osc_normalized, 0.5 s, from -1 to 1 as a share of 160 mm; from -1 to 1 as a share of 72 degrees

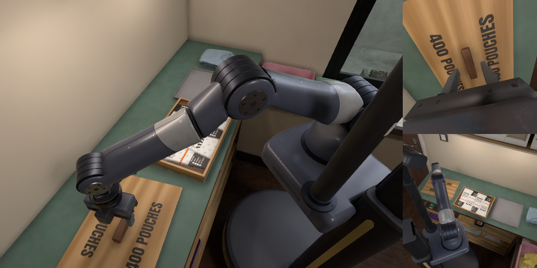R 132 644 849, 1 0 -100, -63 -78 0, 52. Base. Camera -203 573 1493, 60 -30 -74, -42 -91 2

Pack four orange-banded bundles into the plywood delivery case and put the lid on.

[-0.009, 0.001, -0.176, 0.000, 0.000, 0.000, 0.21, 0.000, 0.000, 0.000]
